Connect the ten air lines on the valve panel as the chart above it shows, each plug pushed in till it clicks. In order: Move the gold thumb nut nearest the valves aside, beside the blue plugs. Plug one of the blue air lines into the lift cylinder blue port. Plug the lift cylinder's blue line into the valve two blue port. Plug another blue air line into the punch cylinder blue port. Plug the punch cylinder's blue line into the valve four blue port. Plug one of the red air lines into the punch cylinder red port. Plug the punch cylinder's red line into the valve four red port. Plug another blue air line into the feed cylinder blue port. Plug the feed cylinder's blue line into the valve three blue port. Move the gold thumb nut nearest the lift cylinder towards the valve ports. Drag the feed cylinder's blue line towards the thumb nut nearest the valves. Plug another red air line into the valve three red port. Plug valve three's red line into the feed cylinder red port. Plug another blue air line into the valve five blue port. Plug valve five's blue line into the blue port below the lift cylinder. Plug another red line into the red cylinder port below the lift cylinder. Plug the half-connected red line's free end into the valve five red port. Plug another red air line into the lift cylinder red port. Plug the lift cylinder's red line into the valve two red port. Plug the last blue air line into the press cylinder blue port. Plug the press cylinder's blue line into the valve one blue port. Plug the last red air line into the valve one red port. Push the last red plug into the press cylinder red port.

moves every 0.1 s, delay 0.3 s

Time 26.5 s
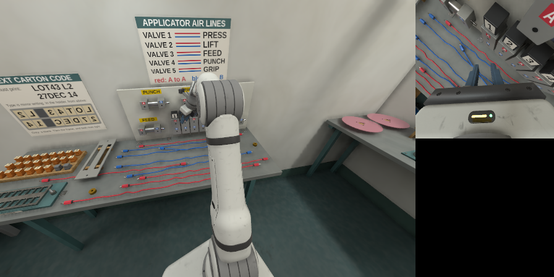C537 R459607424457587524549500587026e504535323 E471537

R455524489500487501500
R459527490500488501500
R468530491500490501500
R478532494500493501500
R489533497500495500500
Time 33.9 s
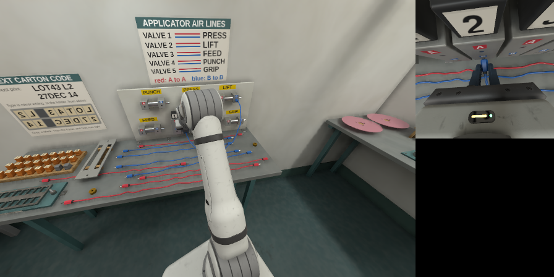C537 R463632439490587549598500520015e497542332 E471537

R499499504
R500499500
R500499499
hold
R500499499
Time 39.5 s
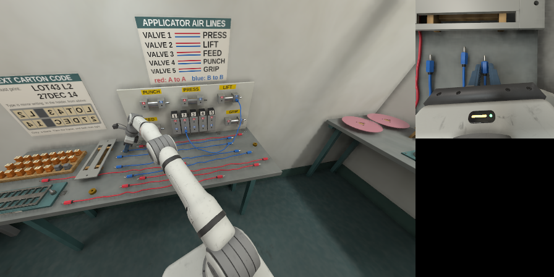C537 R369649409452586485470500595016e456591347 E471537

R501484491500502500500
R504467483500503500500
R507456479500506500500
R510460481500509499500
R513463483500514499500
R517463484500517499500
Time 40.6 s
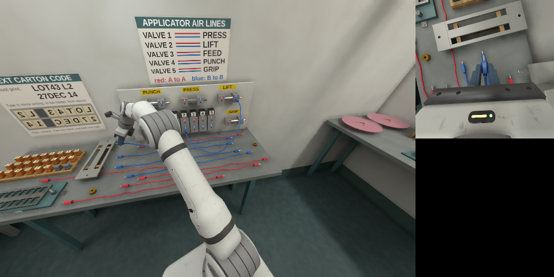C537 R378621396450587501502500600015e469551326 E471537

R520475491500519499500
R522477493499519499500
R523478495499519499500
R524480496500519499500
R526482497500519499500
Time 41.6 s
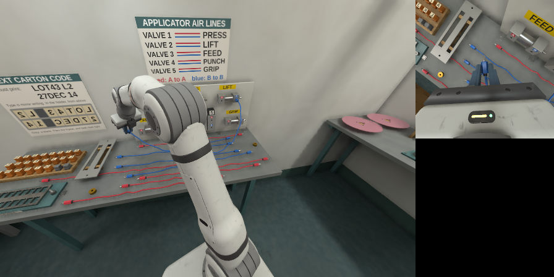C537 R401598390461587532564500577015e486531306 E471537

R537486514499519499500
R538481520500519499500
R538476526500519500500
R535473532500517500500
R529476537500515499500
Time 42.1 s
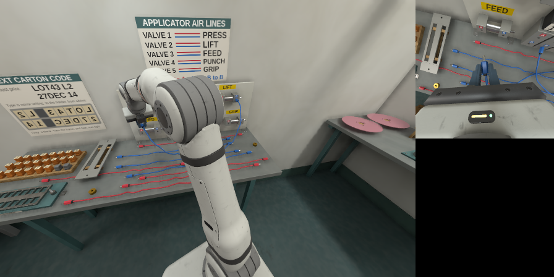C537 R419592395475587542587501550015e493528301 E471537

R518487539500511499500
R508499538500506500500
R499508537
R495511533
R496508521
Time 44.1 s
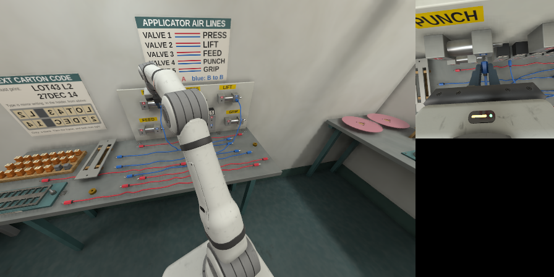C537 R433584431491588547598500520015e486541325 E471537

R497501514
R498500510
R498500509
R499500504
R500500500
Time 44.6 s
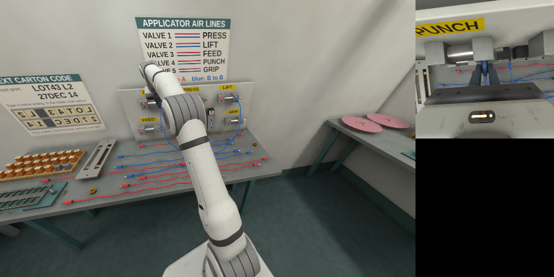C537 R432584434491589546598499520015e484544329 E471537

R501500499
hold
hold
hold
hold
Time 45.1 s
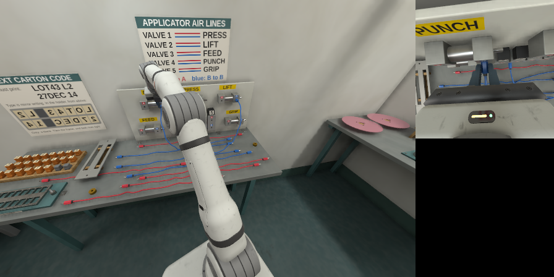C537 R433584433490587548598500520015e486542326 E471537

R500500499500501500511
hold
hold
hold
R501491494
R503476484500501500500
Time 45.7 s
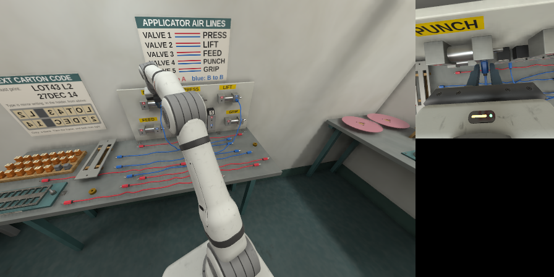C537 R433584433491587548598500520027e486542326 E471537

R511468478500504500500
R522473479500508500500
R535489488500513500500
R545506497500517499500
R549518504500519499500
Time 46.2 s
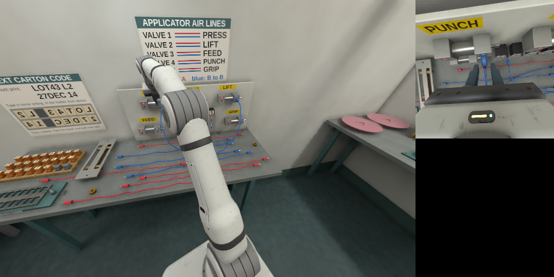C537 R436575427493587548599500516026e489537319 E471537

R550523507500520500500
R551525508500520500500
R552526508500520500500
R552527509500519499500
R551526509500519499500
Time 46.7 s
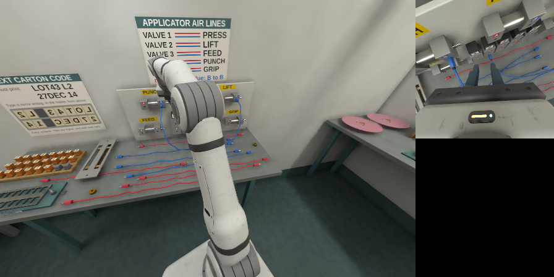C537 R460581427508587548599500483026e497533316 E471537

R551526508500519499500
R551525508501519500500
R552525508501519500500
R551526509500519499500
R550526509500519499500
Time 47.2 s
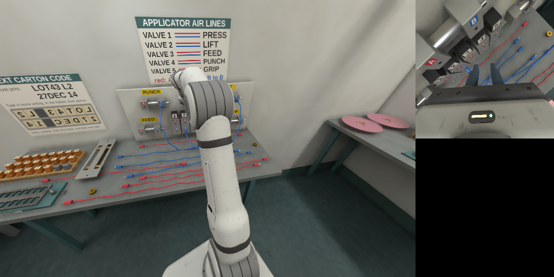C537 R485594432523587543588500453026e501534319 E471537

R549525508500520499500
R549524507500520500500
R548525508500519500500
R545527508500519499500
R542530507500518499500
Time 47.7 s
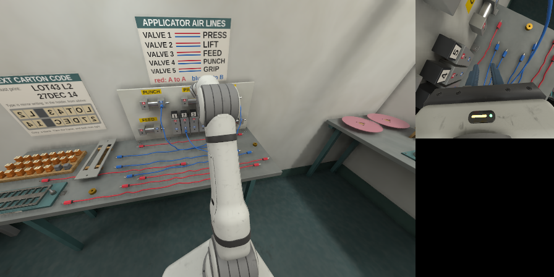C537 R514609437539587531563500423026e508540331 E471537

R533533506501515499500
R524534504501511499500
R512535501500507500500
R505537500500504500500
R501529500500502500500
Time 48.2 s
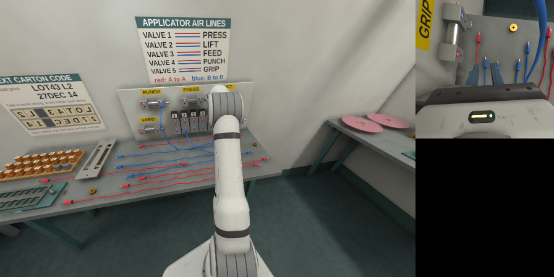C537 R535623441546587519538500407026e513547340 E471537

R499514500
hold
hold
R500500500
R499507501
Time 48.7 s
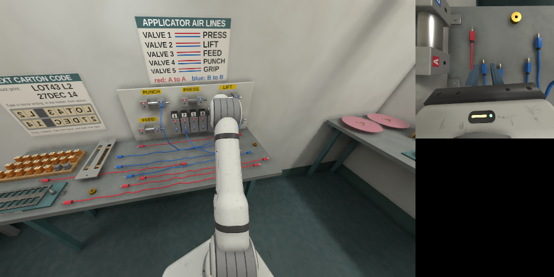C537 R538638441548586515531500405026e514553346 E471537

R498518502500499500500
R497523503
R499518502500499500500
R500512501
R500510500
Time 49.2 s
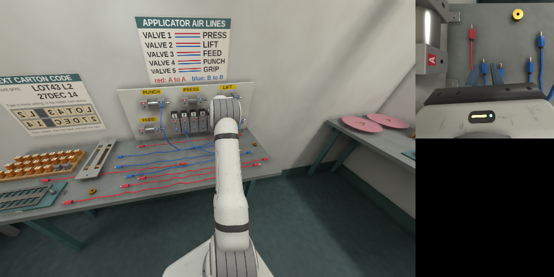C537 R538642442548587516531500405026e514554348 E471537

R500508500
hold
R500500499
R500499499500500500474
hold
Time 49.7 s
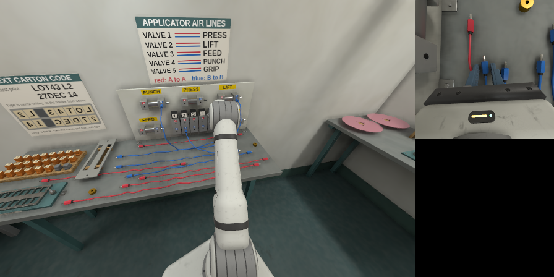C537 R537649443548587516532500405026e514557350 E471537

R500500500
hold
hold
hold
hold
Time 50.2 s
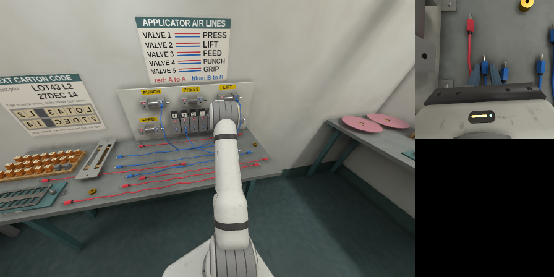C537 R537649442548586516532500405017e514557350 E471537

hold
R501482493500498500500
R502465486500496500500
R499456481500492500500
R494461482500488501500
R488470485500484501500
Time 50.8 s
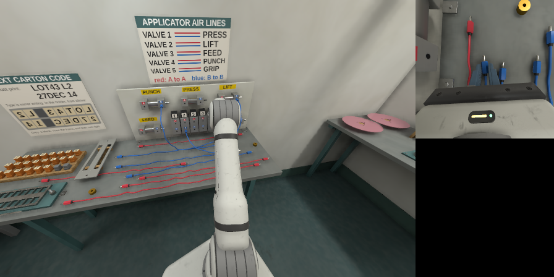C537 R538642440547586518535500406015e514552345 E471537

R484477487499482500500
R481484489499481500500
R480488491499481501500
R480490491499480501500
R478492492499480501500
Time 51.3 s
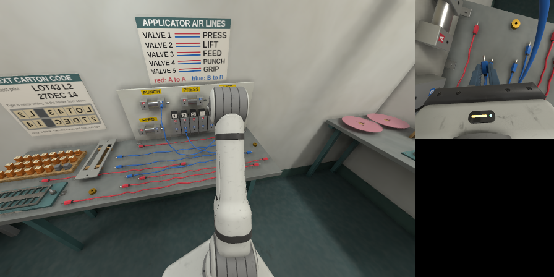C537 R532628432541587528558499418015e514540332 E471537

R476494492500480501500
R475497493500481501500
R475499494499481501500
R474500495499480501500
R475502495499480501500
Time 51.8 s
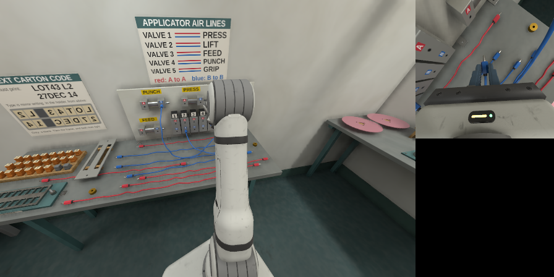C537 R519623427526587541585500447015e513533320 E471537

R477502495500480500500
R479503496499481500500
R479503496499481501500
R479505499499480501500
R480506503500480500500
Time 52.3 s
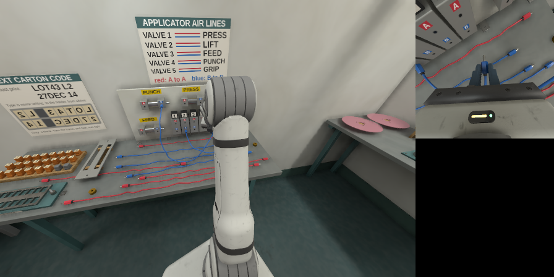C537 R507624425511588547598499478015e512531316 E471537

R482509514500482500500
R484512524499485501500
R488515532499489501500
R492514532500493500500
R496508521
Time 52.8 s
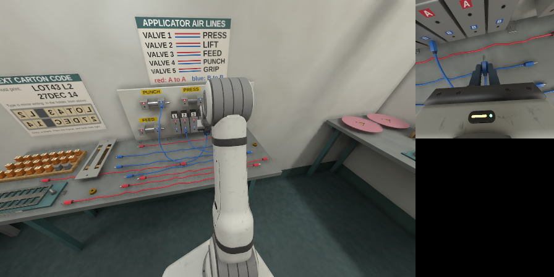C537 R496629430494589546599500514015e511534321 E471537

hold
hold
hold
hold
R499500505500499500500
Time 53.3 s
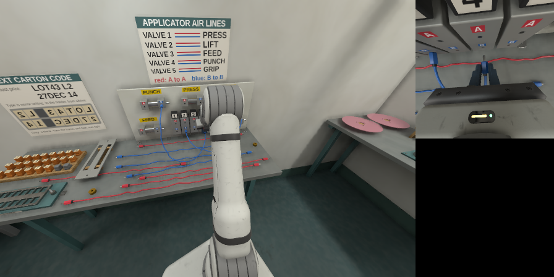C537 R494632439491589546598499520015e510539330 E471537

R497500510500498501500
R497501512
R498500511
R498499510500500500500
R498500510
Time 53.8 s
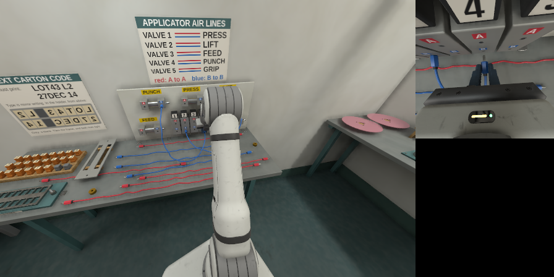C537 R493633442490589545598500522015e510541332 E471537

R497501512
R497501513
R497501512
R497501512
R498500510
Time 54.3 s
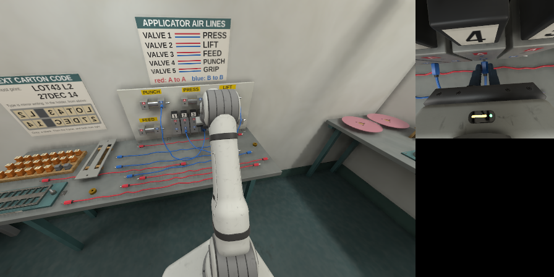C537 R492632446490589544598500522015e509543336 E471537

R498500509
R499500505
R500500500
R500500499
hold
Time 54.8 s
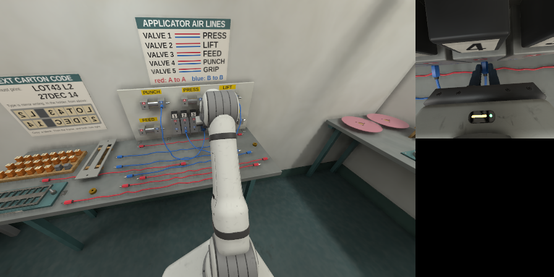C537 R492632447490590543598500522015e509545338 E471537

hold
R500500499500500500511
hold
hold
hold
R501491495
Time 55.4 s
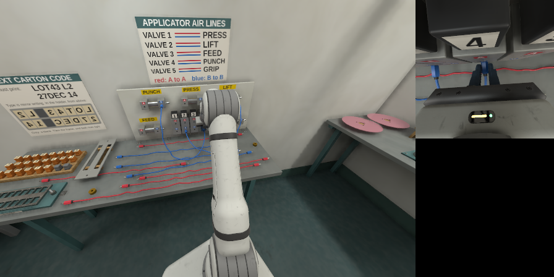C537 R492633446490589545598500522019e509543336 E471537

R503477485
R502466476500499500500
R497464474500498500500
R486466474500496500531
R475468473500495500500
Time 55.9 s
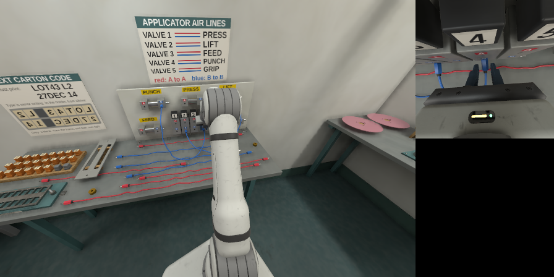C537 R493626442490589545598500522026e510538329 E471537

R467470472500495500500
R462473472500494500500
R459475473500493500500
R458477471500493500500
R458479470500493501500
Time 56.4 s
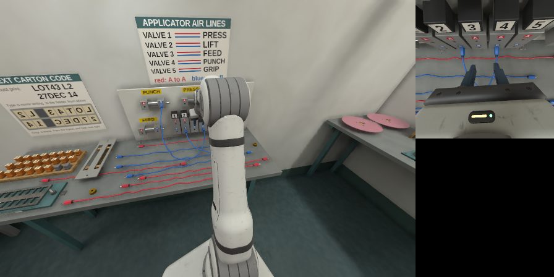C537 R481609428486588545596500529049e508530313 E471537

R459480468500493501500
R461480466500494500500
R461481464500494500500
R461484464500493501500
R460487464500493501500
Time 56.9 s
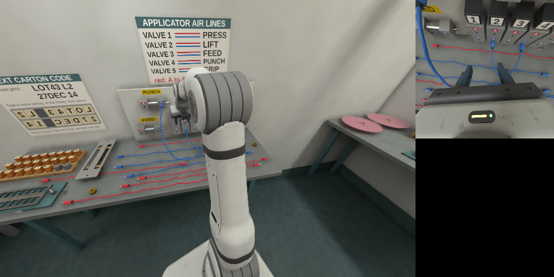C537 R459597411480588544591500541057e505525301 E471537

R457495468500492500500
R453504475500491500500
R451515487500491501500
R452524497500491501500
R455531505500491501500
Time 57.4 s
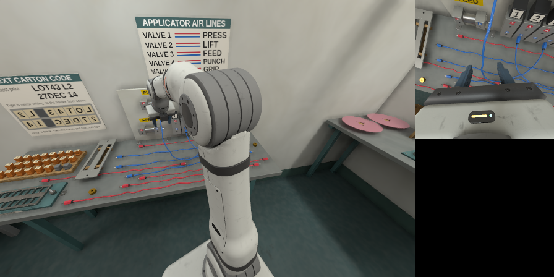C537 R438592393475588541585499553057e503524294 E471537

R459535512500492501500
R463537516500493501500
R464538519500493501500
R465538521501493501500
R467539522501494501500
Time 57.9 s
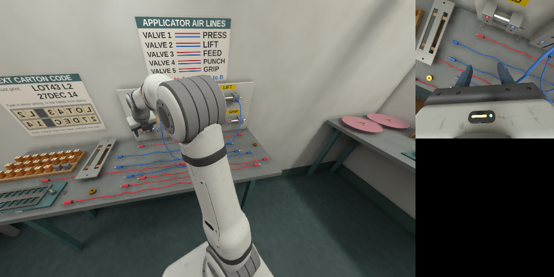C537 R414606393468587537576500565057e489531306 E471537

R471536522501494501500
R477531522500495501500
R483527522500497501500
R487526524501498501500
R490525526501498500500
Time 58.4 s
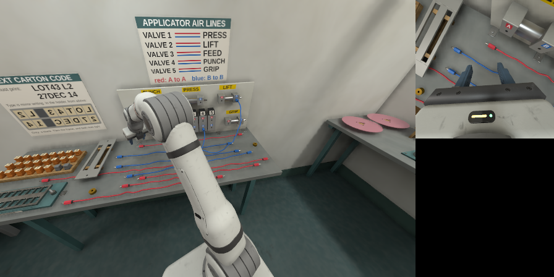C537 R396626404464587533568500574057e475544321 E471537

R493525528
R495519522
R498509510
R500500502
hold
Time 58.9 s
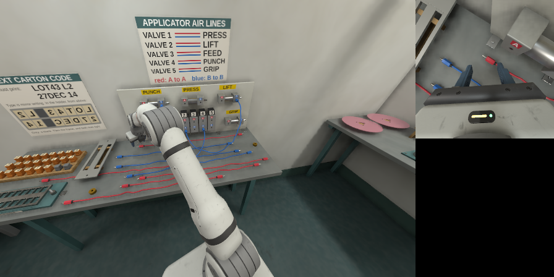C537 R390640417463587532565500576057e468557332 E471537

hold
R500510504500502501507
R500518508500504501487
R500521506
R500515501501499500500
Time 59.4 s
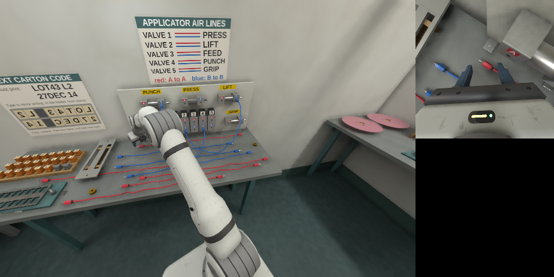C537 R390641418462587532565500576057e468558333 E471537

R501508496501492500500
R501503493500485500500
R501499492500482500500
R501499490500481500481
R501500491500481500500
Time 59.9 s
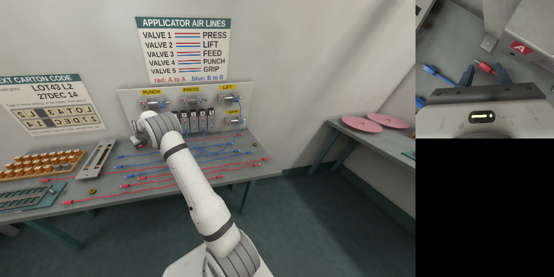C537 R390649420461586532564500577046e466562335 E471537

R502500492500481501500
R502500492500481501500
R501500492500481500500
R501499493500482500500
R501499493500482500500
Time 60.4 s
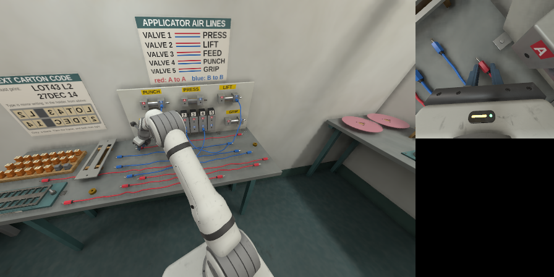C537 R390649416453586518535500594025e469561337 E471537

R502500493500481500500
R501500493499481500500
R502500493499481500500
R502500493500483500500
R502500495500489500500
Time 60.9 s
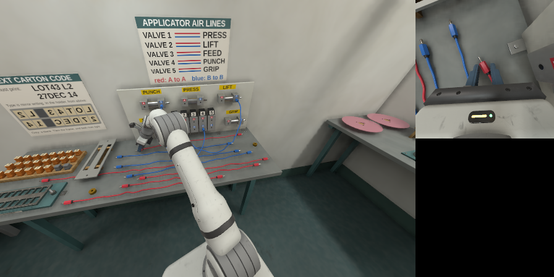C537 R391649412450586501501499600025e470564341 E471537

hold
hold
hold
R500500501500498500500
R500500501500497500475
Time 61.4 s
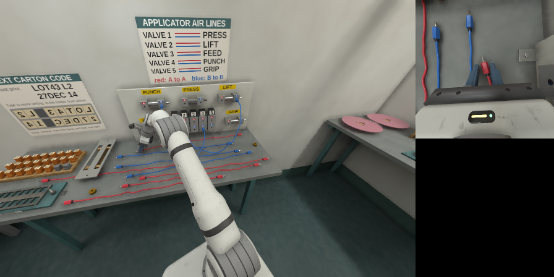C537 R392649409451587488477500597025e470568343 E471537

hold
R500500500500499500500
hold
hold
hold
hold
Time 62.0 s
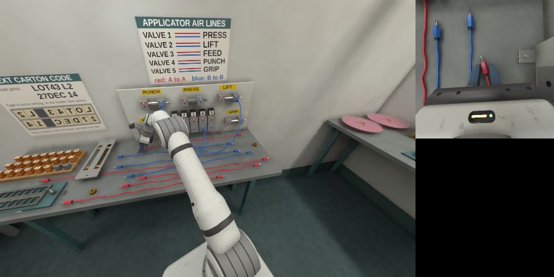C537 R392649409452587487474500596016e470569344 E471537

hold
R501483495500502500500
R502465490500504500500
R503454487501507500500
R502457488500510500500
R501461491499514500500
R501464492500517500500
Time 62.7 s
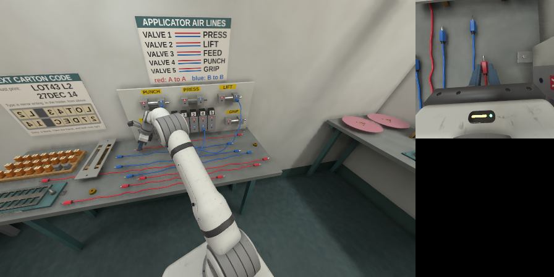C537 R392639407451586489478500598015e472560339 E471537

R502468494500519499500
R502471495500519499500
R503473497500519500500
R504474497500519500500
R507473498500519499500
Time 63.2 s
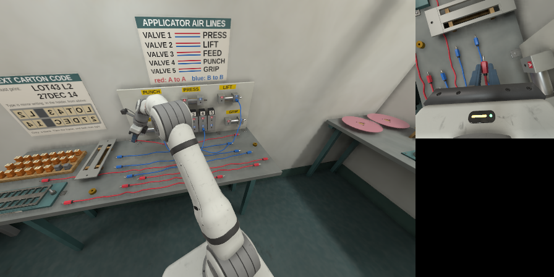C537 R393622403450586502504500600015e476549329 E471537

R508474500500519499500
R510474501500519500500
R511474501500519500500
R512474501500519499500
R513474502500519499500
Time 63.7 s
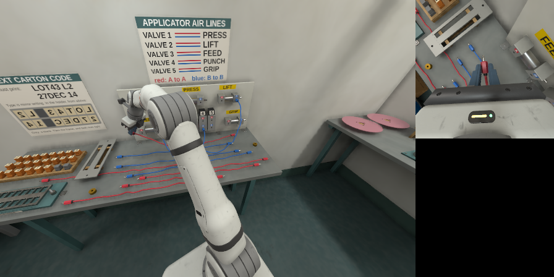C537 R397606402454587521541500591015e481539318 E471537

R514475503500519500500
R514475503500519500500
R513476502499519499500
R513477502499519499500
R514479502500519500500
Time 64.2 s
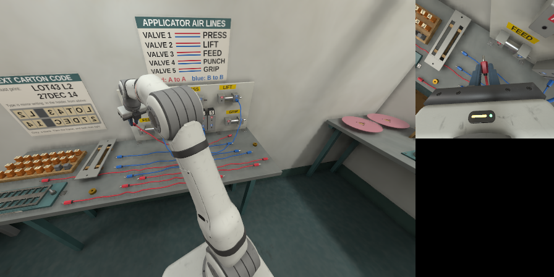C537 R404593403464587535570500571015e485534311 E471537

R514482503500519500500
R512484505500519500500
R510488509500518499500
R506496518500516499500
R501504528500514500500
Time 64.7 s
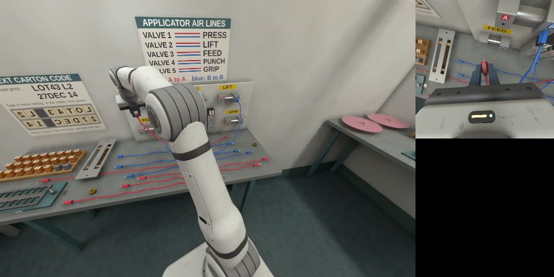C537 R410582404477587544589501546015e485533309 E471537

R496510535500510500500
R494512533500506500500
R496508520
R499502507
hold
